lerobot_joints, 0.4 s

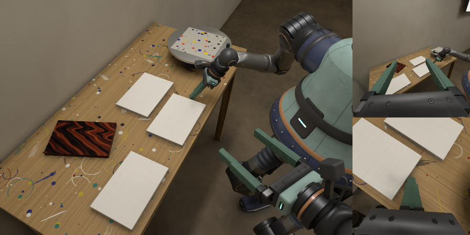R joints -28 25 22 140 -156 86 20, 323 -378 19, 50 -14 -85, -26 -97 1, 0. L joints 41 40 -6 117 -74 71 -24, 424 110 379, 25 -95 -16, -97 -25 -2, 80. Torso joints 274. Camera 640 346 795, -21 -62 -76, -95 31 1
{"right_j1.pos": -27.8, "right_j2.pos": 25.3, "right_j3.pos": 22.0, "right_j4.pos": 139.5, "right_j5.pos": -156.2, "right_j6.pos": 85.6, "right_j7.pos": 19.6, "right_grip.pos": 0, "left_j1.pos": 40.9, "left_j2.pos": 39.7, "left_j3.pos": -5.5, "left_j4.pos": 117.1, "left_j5.pos": -73.6, "left_j6.pos": 70.6, "left_j7.pos": -24.0, "left_grip.pos": 100, "t1.pos": 273.7}

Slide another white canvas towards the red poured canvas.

{"right_j1.pos": -27.3, "right_j2.pos": 27.0, "right_j3.pos": 24.4, "right_j4.pos": 139.5, "right_j5.pos": -154.1, "right_j6.pos": 87.0, "right_j7.pos": 19.0, "right_grip.pos": 2, "left_j1.pos": 40.9, "left_j2.pos": 39.7, "left_j3.pos": -5.5, "left_j4.pos": 117.1, "left_j5.pos": -73.6, "left_j6.pos": 70.6, "left_j7.pos": -24.0, "left_grip.pos": 100, "t1.pos": 273.7}
